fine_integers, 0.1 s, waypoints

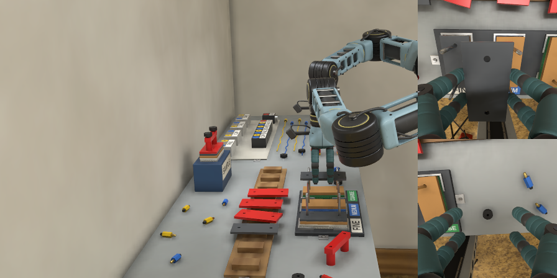R 384 -226 133, 0 0 -100, -4 -100 0, 61, tips 19 -38 131, 19 39 131, -19 38 131, -19 -39 131. L 386 60 124, 0 0 -100, 1 -100 0, 50, tips 19 33 130, 19 -33 131, -19 -33 131, -19 33 131. Base. Camera 366 1543 596, 20 -95 -24, -98 -19 -6
38426,-22574,13261,31402,-664,54,6074,1855,-3835,13064,1857,3859,13106,-1857,3829,13089,-1857,-3856,13099,38592,5992,12431,31376,173,3,4967,1855,3250,13039,1857,-3337,13102,-1857,-3311,13095,-1857,3288,13077,0,0,0

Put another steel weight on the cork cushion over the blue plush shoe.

38452,-22585,13269,31402,-663,55,6073,1855,-3855,13065,1857,3806,13098,-1857,3775,13080,-1857,-3891,13099,38665,1504,11901,31406,52,-4,3379,1855,1376,12564,1857,-315,12223,-1857,-296,12213,-1857,339,12188,4,46,1
